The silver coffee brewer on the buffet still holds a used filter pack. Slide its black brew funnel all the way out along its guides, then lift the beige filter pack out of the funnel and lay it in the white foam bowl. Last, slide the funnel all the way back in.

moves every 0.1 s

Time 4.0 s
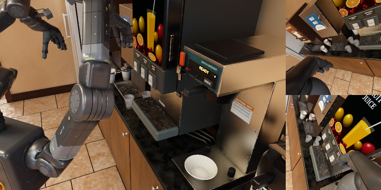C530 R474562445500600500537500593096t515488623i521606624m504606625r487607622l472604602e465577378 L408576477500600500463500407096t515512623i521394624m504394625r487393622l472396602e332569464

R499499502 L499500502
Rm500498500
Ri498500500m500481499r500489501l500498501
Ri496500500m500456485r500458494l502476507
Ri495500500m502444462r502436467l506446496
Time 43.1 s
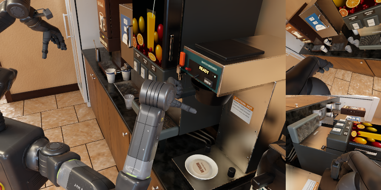C530 R535598414577553534459500591072t515487623i515606623m506543574r490540566l478539559e485633342 L408576477500600500463500407096t515512623i521394624m504394625r487393622l472396602e332569464

R525499514i498498500
R518499510i498497500
R513498508i498496501
R507498505i499494502
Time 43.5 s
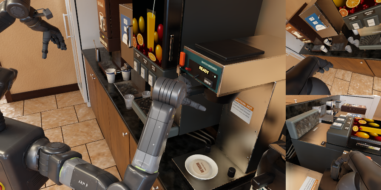C530 R542598417578553534460500592071t515487623i514604624m506543574r490540566l478539559e489632347 L408576477500600500463500407096t515512623i521394624m504394625r487393622l472396602e332569464

R502499503i500497501
Ri500497501
hold
Ri500496501
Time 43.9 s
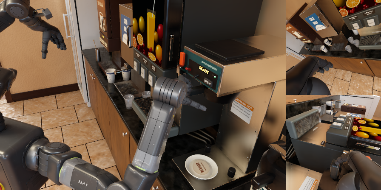C530 R542598417578553534460500592071t515487623i515604624m506543574r490540566l478539559e489632348 L408576477500600500463500407096t515512623i521394624m504394625r487393622l472396602e332569464

Ri500495501
Ri500494501
Ri500493502
R501500502i500492502
Ri499491502
Ri499490502
Ri499490502
hold
Ri499491502
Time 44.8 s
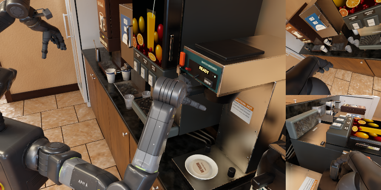C530 R542598417578553535459500591069t515487623i516599625m506543574r490540566l478539559e489632348 L408576477500600500463500407096t515512623i521394624m504394625r487393622l472396602e332569464

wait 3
Ri498492501
hold
hold
R499500500
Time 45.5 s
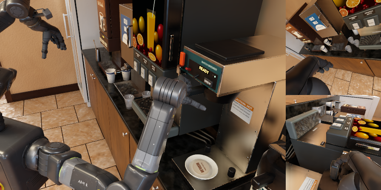C530 R542598417577553535459500591068t515488623i516598625m506543574r490540566l478539559e489632348 L408576477500600500463500407096t515512623i521394624m504394625r487393622l472396602e332569464

R494500498
R483500493
R470499489i500501500
R458498484i501511498
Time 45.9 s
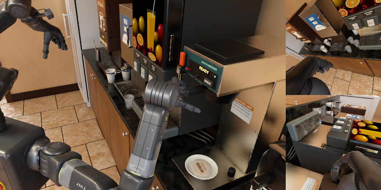C530 R535598414578553534460500592065t515488623i514593626m506543574r490540566l478539559e486633344 L409576477500600500463500407096t515512623i521394624m504394625r487393622l472396602e332569464

R453498482i501513497e480506475
R458498483i501510498e481504478
R468499488i500505499
R482500494
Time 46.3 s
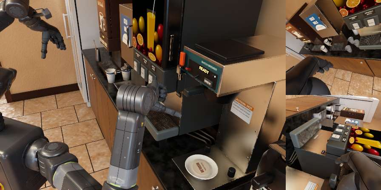C530 R520598408578552534461500592072t515488623i515606624m506543574r490540566l478539559e479635336 L408576477500600500463500407096t515512623i521394624m504394625r487393622l472396602e331568464

R492500499
hold
R499499502
hold
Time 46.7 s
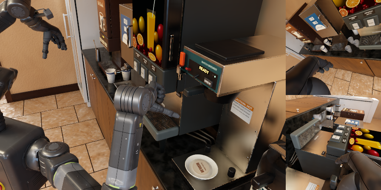C530 R519598407578553534460500592072t515488623i515606624m506543574r490540566l478539559e479635335 L408576477500600500463500407096t515512623i521394624m504394625r487393622l472396602e332569464

hold
hold
hold
hold
hold
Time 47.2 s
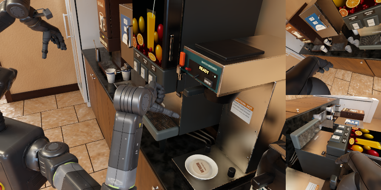C530 R519598407578553534460500592072t515488623i515606624m506543574r490540566l478539559e479635335 L408576477500600500463500407096t515512623i521394624m504394625r487393622l472396602e331569464

hold
hold
hold
hold
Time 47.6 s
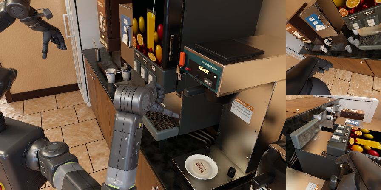C530 R519598407578553534460500592072t515488623i515606624m506543574r490540566l478539559e479635335 L408576477500600500463500407096t515512623i521394624m504394625r487393622l472396602e331569464

hold
hold
hold
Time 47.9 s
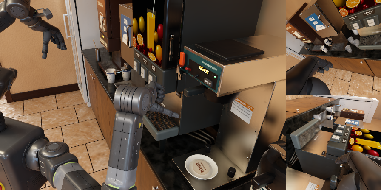C530 R519598407578553534460500592072t515488623i515606624m506543574r490540566l478539559e479635335 L408576477500600500463500407096t515512623i521394624m504394625r487393622l472396602e331569464

hold
hold
hold
hold
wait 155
done
